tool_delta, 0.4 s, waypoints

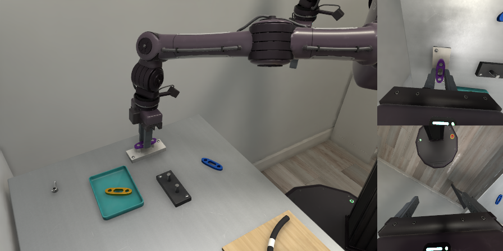R 340 425 925, 0 100 0, -37 0 -93, 110. L -126 595 710, -11 99 -6, 51 0 -86, 21. Camera 641, 0 60 80, 100 0 0

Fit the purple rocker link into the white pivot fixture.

R500500500500500500500 L502500513500500500479
